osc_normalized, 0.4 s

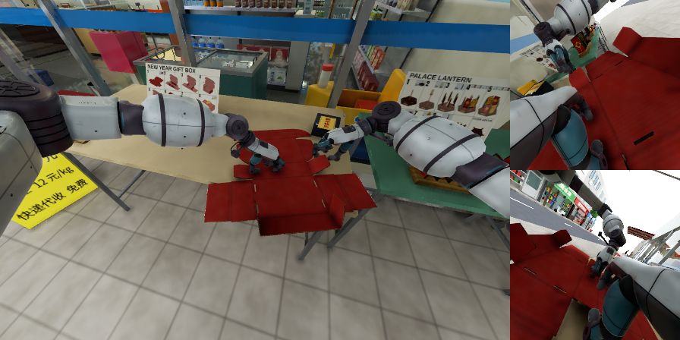R 731 -276 861, -2 36 -93, -8 93 36, 27, tips 24 26 131, 25 92 135, 8 54 93. L 708 -48 802, 0 -2 -100, -10 100 -2, 29, tips 25 -24 133, 24 -92 135, 8 -54 93. Base. Head 0 48. Camera 225 -1 1347, 67 0 -74, 0 -100 0

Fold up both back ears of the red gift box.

[-0.028, 0.280, 0.126, 0.000, 0.000, 0.000, 0.57, 0.000, 0.000, 0.000, 0.002, -0.009, -0.004, 0.000, 0.000, 0.000, 0.000, 0.000, 0.000, 0.000, 0.000, 0.000, 0.43, 0.000, 0.000, 0.000, 0.000, 0.000, 0.000, 0.000, 0.000, 0.000, 0.000, 0.000, 0.001, 0.000, 0.000]
